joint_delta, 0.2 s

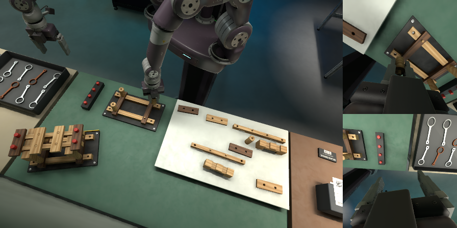R joints 25 53 -8 85 0 50 -64, 511 -397 224, 0 0 -100, 64 -77 0, 94. L joints -31 14 70 81 -1 16 86, 323 29 72, 0 1 -100, 81 -59 0, 25. Torso joints 878. Base. Camera 650 388 819, -38 -28 -88, -67 74 5

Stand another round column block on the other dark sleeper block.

R500500500500500501500500 L475527489475515508521492 B500500500
